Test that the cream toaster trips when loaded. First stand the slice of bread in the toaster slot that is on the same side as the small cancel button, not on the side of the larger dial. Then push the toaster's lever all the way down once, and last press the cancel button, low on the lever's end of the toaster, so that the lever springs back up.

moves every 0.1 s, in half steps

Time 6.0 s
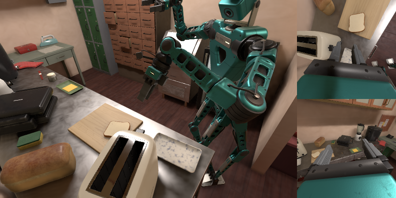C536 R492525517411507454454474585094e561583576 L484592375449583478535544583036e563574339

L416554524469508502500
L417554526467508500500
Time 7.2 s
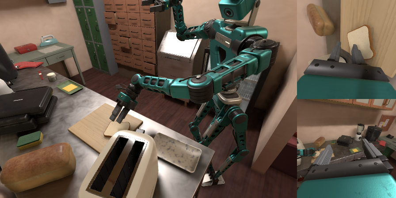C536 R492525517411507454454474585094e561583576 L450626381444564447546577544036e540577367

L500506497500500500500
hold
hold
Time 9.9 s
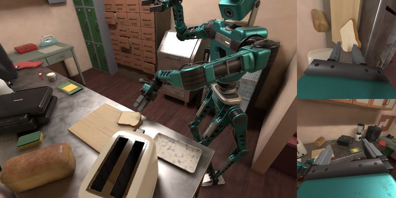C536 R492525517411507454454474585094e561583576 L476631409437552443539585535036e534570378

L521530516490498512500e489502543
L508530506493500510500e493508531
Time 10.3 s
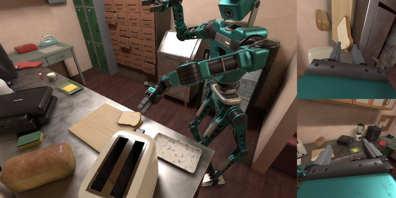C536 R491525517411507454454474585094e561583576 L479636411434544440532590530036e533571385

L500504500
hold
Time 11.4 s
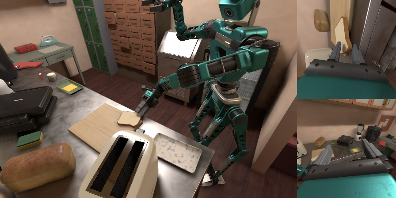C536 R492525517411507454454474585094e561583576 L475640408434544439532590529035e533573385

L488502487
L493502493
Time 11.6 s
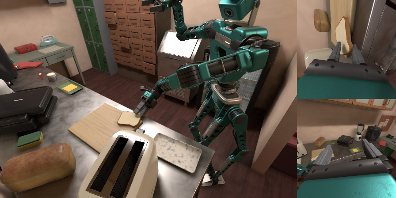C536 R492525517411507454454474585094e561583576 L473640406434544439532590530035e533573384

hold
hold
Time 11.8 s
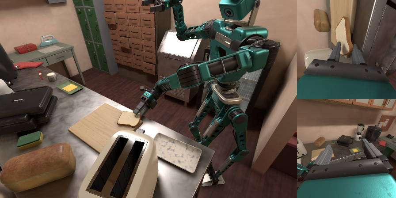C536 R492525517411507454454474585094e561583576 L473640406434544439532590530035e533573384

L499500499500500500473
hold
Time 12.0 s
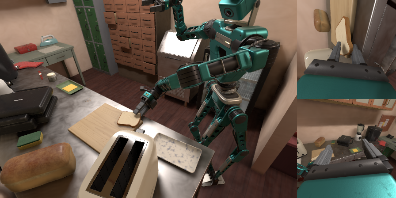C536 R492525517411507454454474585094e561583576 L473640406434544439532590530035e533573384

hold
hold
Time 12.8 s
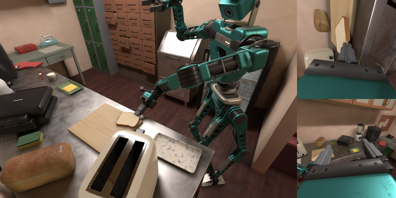C536 R492525517411507454454474585094e561583576 L473640406434544439532590530003e533573384

hold
hold
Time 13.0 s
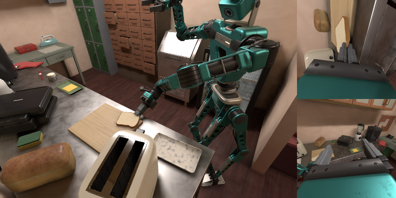C536 R492525517411507454454474585094e561583576 L473640406434544439532590530007e533573384

L500500500500500500497
hold
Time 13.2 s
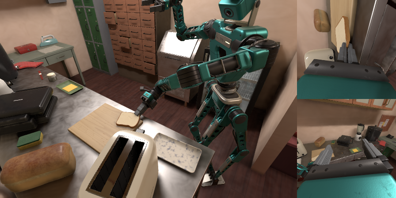C536 R492525517411507454454474585094e561583576 L473640406434544439532590530004e533573384

hold
L500498500501500499506
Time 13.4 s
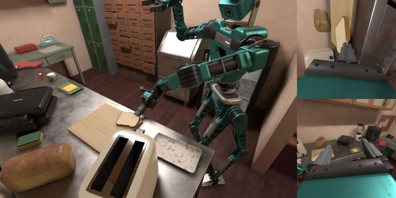C536 R492525517411507454454474585094e561583576 L473640406434544439532590530002e533573384

L499490499503500497500
L496480496506500495500
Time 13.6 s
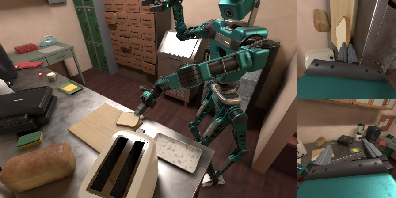C536 R492525517411507454454474585094e561583576 L473639405434546440534589531007e533572383

L492468491510500490500
L489456488513498488497
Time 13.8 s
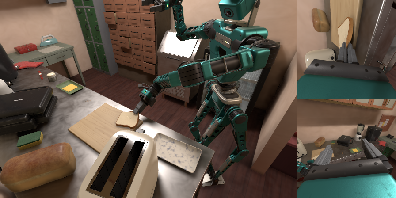C536 R492525517411507454454474585094e561583576 L472635404437551442537586535007e534569380

L492448486516494491500
L495444480516488499500
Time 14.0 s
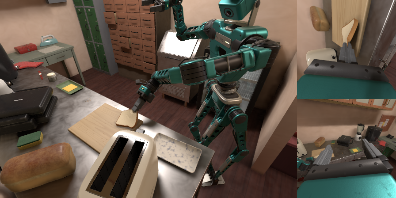C536 R492525517411507454454474585094e561583576 L471629402440556443538583541002e534565376

L498442474515482508506
L501440472515478513500
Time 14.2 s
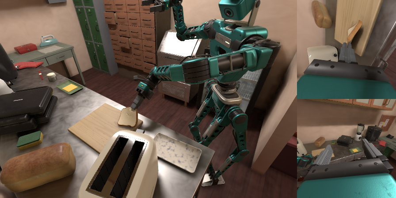C536 R492525517411507454454474585094e561583576 L471622399442557442532581549003e535562373

L503438468515474519500
L504438466513472520497
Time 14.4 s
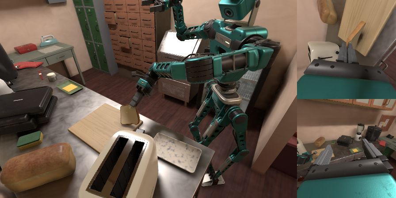C536 R492525517411507454454474585094e561583576 L471617397443557440524581554006e537559370

L504438466513472520500
L505438468515472519500
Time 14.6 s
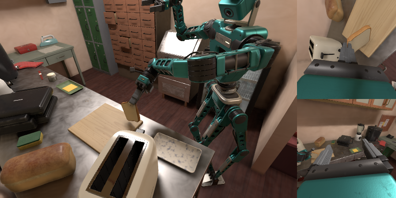C536 R492525517411507454454474585094e561583576 L471610393445556438511579561002e538557367

L504438466515472519506
L503438468513472520500
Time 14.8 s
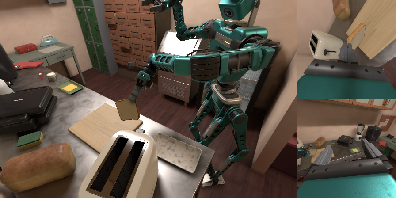C536 R492525517411507454454474585094e561583576 L472604389448556435499575566004e539554365

L503438468513472520500
L505438468513472520500e512470486
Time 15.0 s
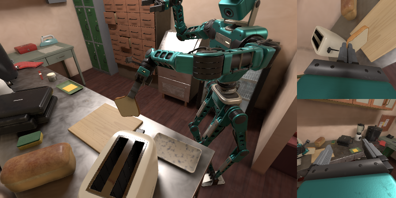C536 R492525517411507454454474585094e561583576 L472595385452556432483570570006e541552363

L505440468513472520500e513456491
L505438468513472520500e515462489
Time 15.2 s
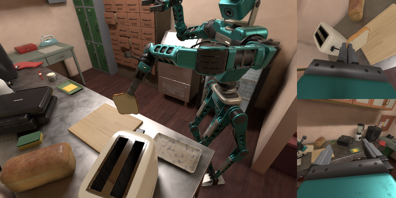C536 R492525517411507454454474585094e561583576 L473588381455556430470564571006e542548362

L505440468515472519500e514464492
L504442466515472519500e516460493
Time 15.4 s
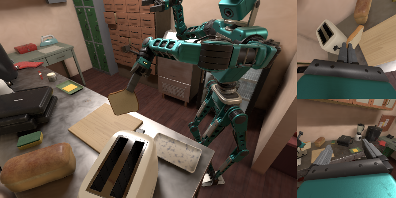C536 R492525517411507454454474585094e561583576 L473582378458557429458557571006e544544361

L504442463513472520500e516468491
L504448461513474520500
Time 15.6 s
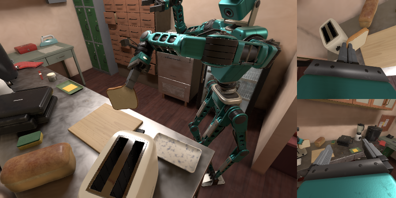C536 R492525517411507454454474585094e561583576 L474575374461557428446550568006e545540360

L506456453515474519500
L508464444514474517500
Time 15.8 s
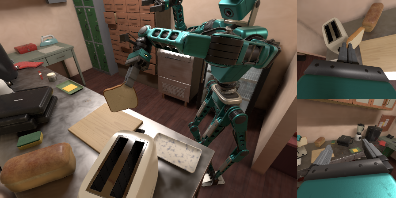C536 R492525517411507454454474585094e561583576 L475571368464559428436541565006e547539357

L509474434512474519500
L508482427511476517500
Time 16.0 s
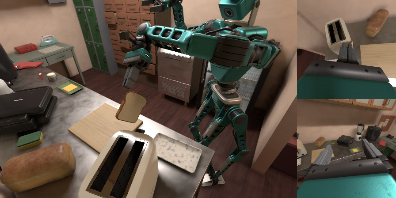C536 R492525517411507454454474585094e561583576 L476568360467560427428534560006e550539354

L508490418512478516500
L511498413512478516500
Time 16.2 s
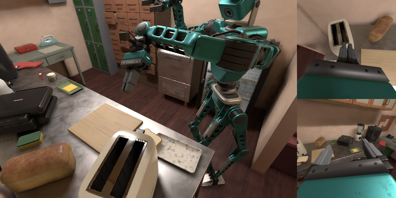C536 R492525517411507454454474585094e561583576 L477567351470562427421526555006e553540350

L512502410512478516500
L512504407511478517500
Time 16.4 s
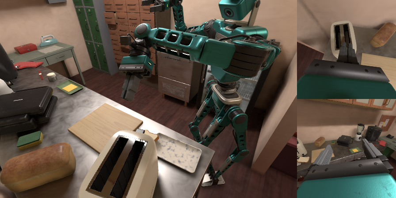C536 R492525517411507454454474585094e561583576 L478568341472563428415519549006e557541346

L510504406511478517500
L510504408512478516500
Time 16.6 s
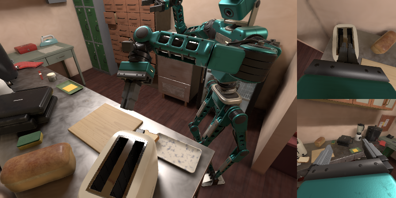C536 R492525517411507454454474585094e561583576 L479568330474565428410511542006e560543342

L511502413511478515500e525504480
L511502424509482513500
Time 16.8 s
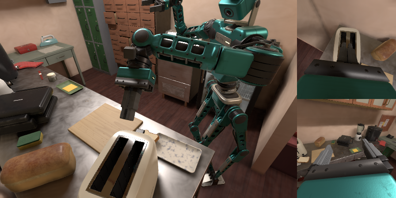C536 R492525517411507454454474585094e561583576 L480568321476566429407504535006e563544340

L507500446507488510500
L503502468503492506500
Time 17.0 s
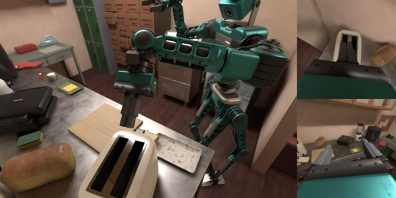C536 R492525517411507454454474585094e561583576 L481568316477567430405500531006e564544339

hold
hold
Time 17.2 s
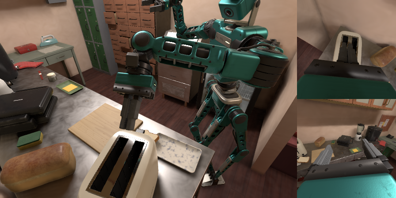C536 R492525517411507454454474585094e561583576 L481569315478567429405500530006e564544339

L500498500500500500500
L500500500
L501502501503502500530
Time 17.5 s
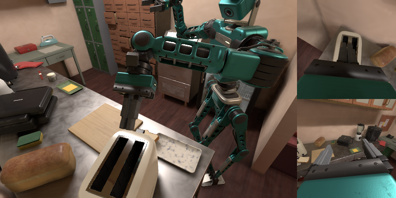C536 R492525517411507454454474585094e561583576 L481568315478567430405500530006e564544339

L505504506504504502500
L511508512510506505500
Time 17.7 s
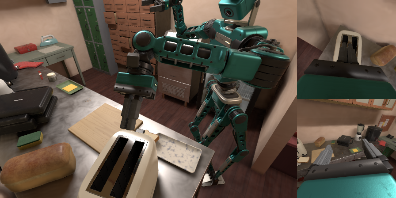C536 R492525517411507454454474585094e561583576 L481569315476568431405499532006e566545338

L519516520518512508500
L527524526525516509500
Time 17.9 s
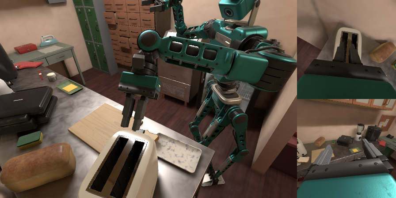C536 R491525517411507454454474585094e561583576 L483571318471572437407494536024e569546335

L530526529527518511500
L530524532528520512500
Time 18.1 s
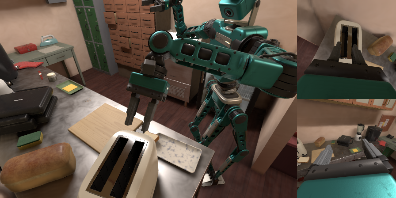C536 R492525517411507454454474585094e561583576 L487574321464576446410487541036e576548331

L531526534528520512500
L533526535529520511500
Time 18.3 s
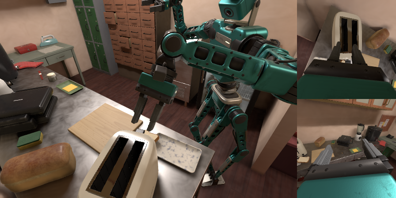C536 R492525517411507454454474585094e561583576 L490576324457580458414478546036e583551328

L534526534529518511500
L536526535528518512500
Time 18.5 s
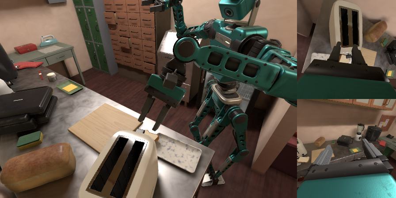C536 R492525517411507454454474585094e561583576 L494579328451582470418469549036e590554326

L534528537526518514500
L534530537528518515500
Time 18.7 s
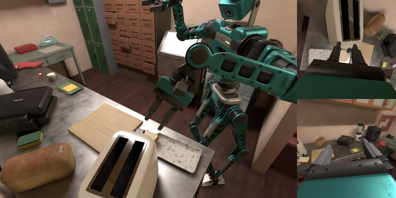C536 R492525517411507454454474585094e561583576 L497581331446582479422462550036e597556324

L534532537529518514500
L533534538529518514500
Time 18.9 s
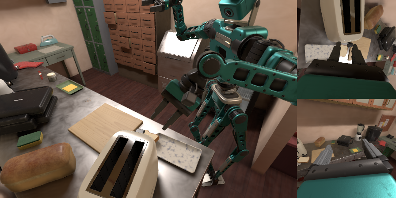C536 R492525517411507454454474585094e561583576 L502586336440579495430450551036e605559324

L531538539528516515500
L527542538526516516500
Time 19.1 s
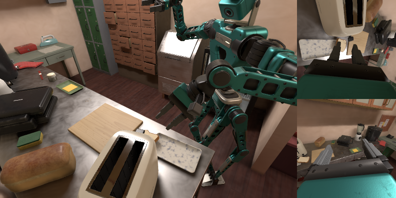C536 R492525517411507454454474585094e561583576 L504589340436577504434443549036e613560324

L520548536528514518500
L512554533528512518500
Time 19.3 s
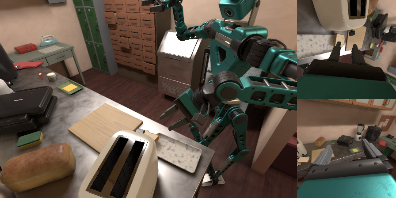C536 R492525517411507454454474585094e561583576 L507595345431570518443432546036e619562325

L505560531529510519500e527512508
L498564530528504521500e515512505
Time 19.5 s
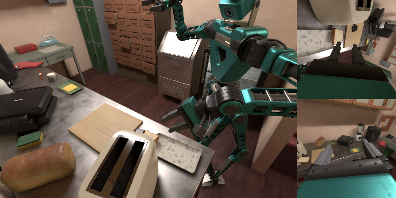C536 R492525517411507454454474585094e561583576 L508602348427562528450423540036e622563325

L495566532528496521500
L495558530522490518500
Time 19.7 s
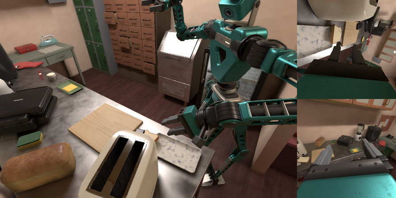C536 R492525517411507454454474585094e561583576 L508609352422553534456416531036e622564325

L497538520512490510500
L498516513505494506500
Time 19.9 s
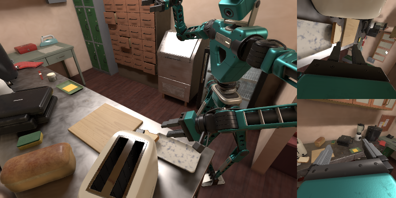C536 R492525517411507454454474585094e561583576 L507614354419548533458412524036e621564325

L501510510503494503500
L500512508503492503500
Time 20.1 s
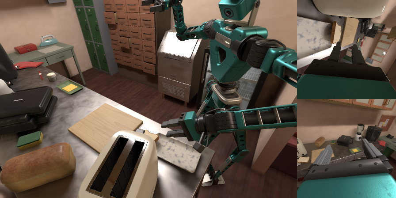C536 R492525517411507454454474585094e561583576 L507615355417546532459412522036e621563325

L500512511504494504500
L501508513506496503500e492492497
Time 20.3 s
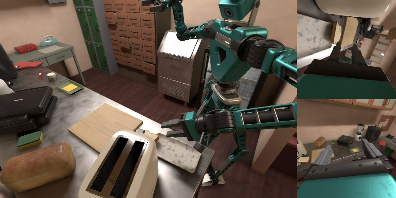C536 R492525517411507454454474585094e561583576 L507616356416545530460411520036e620563325

Re500500500 L501506510506496503500e487484498
Re501500501 L500512511503494503500e482482498
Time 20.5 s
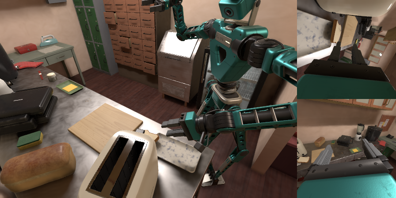C536 R492525517411507454454474585094e561583576 L507617358415543530461410517036e619561325

Re503500503 L501522516503490503500e479490498
L502524520503484500500
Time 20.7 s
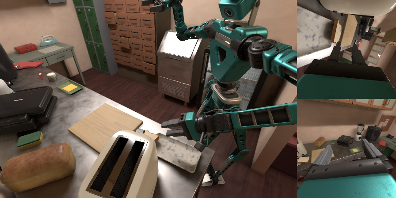C536 R492525517411507454454474585094e561582577 L507618359414542528461409516036e616560324

L504526521503482500500
L501538516503488500500
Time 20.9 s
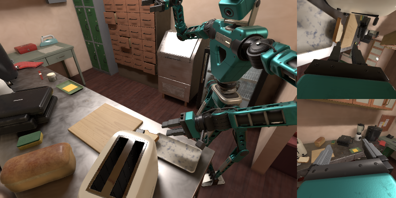C536 R492525517411507454454474585094e561582577 L507621361412541523460409512036e614561324

L495548513503494500500
L494544505503496500500
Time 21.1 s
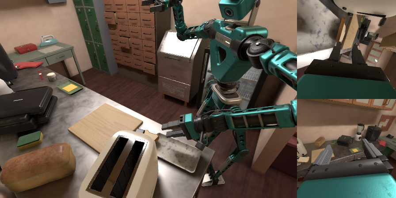C536 R492525517411507454454474585094e561582577 L507627363411541520460409509036e611564324

L496532501
L499518501
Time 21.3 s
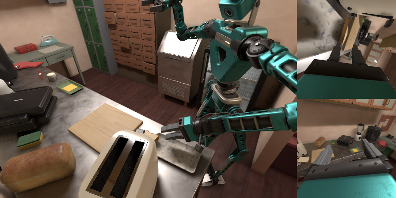C536 R492525517411507454454474585094e561582577 L507631363411540519460409508036e609566324

hold
hold
